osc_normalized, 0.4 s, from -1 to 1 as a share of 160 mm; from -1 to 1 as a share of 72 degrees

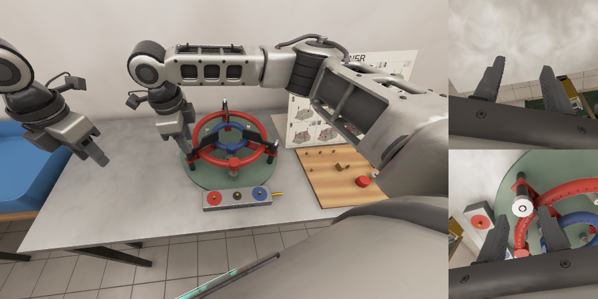R 424 -47 996, -5 -13 -99, 94 -33 0, 37. L 428 164 1031, 1 0 -100, -66 -75 0, 45. Base. Head -22 51. Camera 110 -28 1340, 58 -23 -78, -37 -93 0

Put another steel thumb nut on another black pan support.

[-0.242, -0.353, 0.124, 0.015, -0.001, 0.096, 0.21, 0.000, 0.000, 0.000, 0.000, 0.000, 0.000, 0.19, 0.000, 0.000, 0.000, 0.000, 0.000]
